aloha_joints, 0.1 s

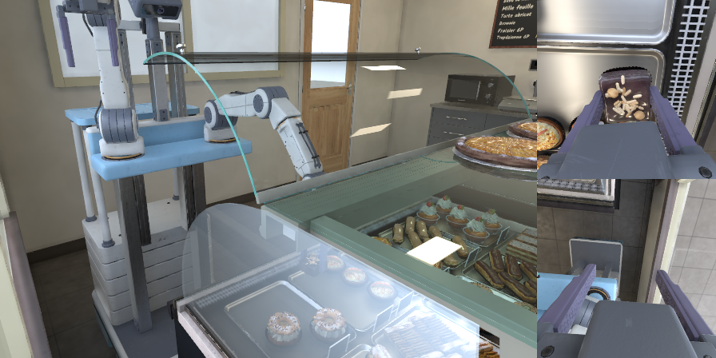R joints 21 -2 77 0 105 -21, 557 -294 636, 0 0 -100, 0 -100 0, 80. L joints -3 71 69 0 41 -81, 817 161 72, -1 0 -100, -99 -12 1, 57. Torso joints 759. Camera 1464 -497 651, -75 57 -33, 61 79 0
[-0.044, 1.235, 1.199, 0.002, 0.712, -1.407, 0.71, 0.374, -0.030, 1.337, 0.000, 1.835, -0.373, 1.00, 0.759]

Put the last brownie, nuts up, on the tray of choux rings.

[-0.066, 1.241, 1.185, 0.002, 0.720, -1.394, 0.71, 0.374, -0.031, 1.337, 0.000, 1.835, -0.374, 1.00, 0.759]
